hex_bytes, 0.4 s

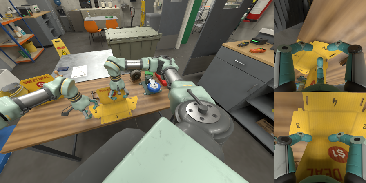R -123 493 411, 1 100 -7, -97 3 22, 49, tips 0 -32 133, 28 16 133, -28 16 133. L -297 525 303, 15 99 1, -98 15 13, 42, tips 0 29 132, 25 -15 133, -25 -15 133. Base. Head -45 47. Camera 1404, 0 73 68, 100 0 0

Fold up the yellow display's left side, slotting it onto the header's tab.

7FB7FD801800800800A8C8008008008008008008008008007CC8328CC7DE81D7F7B35800800800800800800800800800800800800800800
